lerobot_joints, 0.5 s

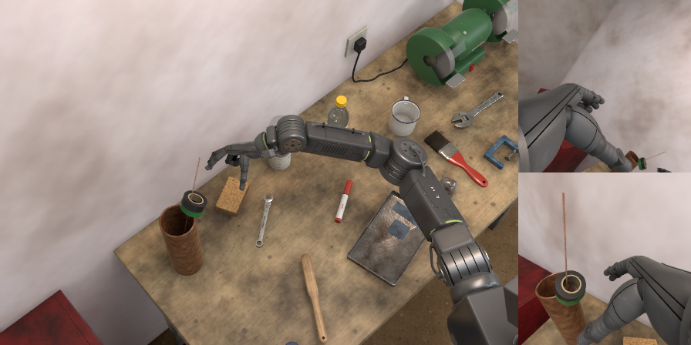R joints -17 79 39 83 83 -53 49, 509 -608 318, 55 42 -72, 64 -77 4, 81, tips 13 -11 103, 20 89 104, 5 89 106, -8 34 53, -18 33 49. L joints 77 52 -26 140 -113 64 -54, 386 67 565, 17 -98 -12, -98 -16 -12, 81, tips 13 10 103, 18 -89 104, 3 -89 105, -11 -90 102, -24 -88 86. Torso joints 826. Camera 636 167 1684, -13 -48 -87, -96 27 0
{"right_j1.pos": -17.0, "right_j2.pos": 79.3, "right_j3.pos": 38.8, "right_j4.pos": 83.0, "right_j5.pos": 82.7, "right_j6.pos": -52.9, "right_j7.pos": 49.0, "right_grip.pos": 100, "right_thumb_x.pos": 12.9, "right_thumb_y.pos": -10.9, "right_thumb_z.pos": 103.1, "right_index_x.pos": 20.1, "right_index_y.pos": 89.1, "right_index_z.pos": 104.3, "right_middle_x.pos": 5.4, "right_middle_y.pos": 89.4, "right_middle_z.pos": 105.7, "right_ring_x.pos": -8.1, "right_ring_y.pos": 34.3, "right_ring_z.pos": 53.0, "right_little_x.pos": -17.8, "right_little_y.pos": 32.7, "right_little_z.pos": 49.1, "left_j1.pos": 77.0, "left_j2.pos": 52.0, "left_j3.pos": -25.6, "left_j4.pos": 139.8, "left_j5.pos": -113.2, "left_j6.pos": 64.4, "left_j7.pos": -54.5, "left_grip.pos": 100, "left_thumb_x.pos": 12.6, "left_thumb_y.pos": 10.3, "left_thumb_z.pos": 103.3, "left_index_x.pos": 17.8, "left_index_y.pos": -89.0, "left_index_z.pos": 104.3, "left_middle_x.pos": 3.3, "left_middle_y.pos": -89.5, "left_middle_z.pos": 105.3, "left_ring_x.pos": -10.6, "left_ring_y.pos": -90.1, "left_ring_z.pos": 102.1, "left_little_x.pos": -23.6, "left_little_y.pos": -87.9, "left_little_z.pos": 85.7, "t1.pos": 826.4}

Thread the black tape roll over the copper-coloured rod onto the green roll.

{"right_j1.pos": -17.5, "right_j2.pos": 68.4, "right_j3.pos": 52.6, "right_j4.pos": 94.2, "right_j5.pos": 73.8, "right_j6.pos": -66.7, "right_j7.pos": 50.0, "right_grip.pos": 100, "right_thumb_x.pos": 12.8, "right_thumb_y.pos": -11.2, "right_thumb_z.pos": 103.6, "right_index_x.pos": 20.0, "right_index_y.pos": 89.4, "right_index_z.pos": 104.6, "right_middle_x.pos": 5.3, "right_middle_y.pos": 89.6, "right_middle_z.pos": 105.6, "right_ring_x.pos": -8.2, "right_ring_y.pos": 34.3, "right_ring_z.pos": 54.7, "right_little_x.pos": -17.4, "right_little_y.pos": 32.8, "right_little_z.pos": 49.5, "left_j1.pos": 76.9, "left_j2.pos": 51.9, "left_j3.pos": -25.8, "left_j4.pos": 139.8, "left_j5.pos": -113.5, "left_j6.pos": 64.4, "left_j7.pos": -54.4, "left_grip.pos": 100, "left_thumb_x.pos": 12.6, "left_thumb_y.pos": 10.3, "left_thumb_z.pos": 103.3, "left_index_x.pos": 17.8, "left_index_y.pos": -89.0, "left_index_z.pos": 104.3, "left_middle_x.pos": 3.3, "left_middle_y.pos": -89.5, "left_middle_z.pos": 105.3, "left_ring_x.pos": -10.6, "left_ring_y.pos": -90.1, "left_ring_z.pos": 102.1, "left_little_x.pos": -23.6, "left_little_y.pos": -87.9, "left_little_z.pos": 85.7, "t1.pos": 826.7}
